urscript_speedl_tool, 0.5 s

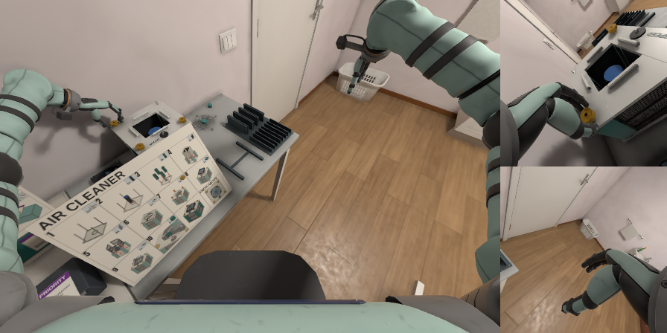R 322 295 518, 0 100 -3, 54 3 84, 69, tips 12 -2 104, 18 80 105, 3 80 105. L -499 430 491, 0 100 0, -56 0 -83, 34, tips 13 -17 104, 18 -63 106, 3 -63 105. Base. Head 0 52. Camera 621, 0 82 57, 100 0 0

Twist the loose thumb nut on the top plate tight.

speedl(in_tool([0.000, -0.001, 0.000, 0.00, 0.00, 0.00]), a=5) # right
rq_move(38) # right
set_thumb([0.000, 0.000, 0.000]) # right
set_index([0.000, 0.000, 0.000]) # right
set_middle([0.000, 0.000, 0.000]) # right
speedl(in_tool([0.001, 0.001, 0.000, 0.00, 0.00, -1.58]), a=5) # left
rq_move(146) # left
set_thumb([0.000, 0.000, 0.000]) # left
set_index([0.000, 0.000, 0.000]) # left
set_middle([0.000, 0.000, 0.000]) # left
set_base([0.000, 0.000, 0.000])
set_head([0.00, 0.00])
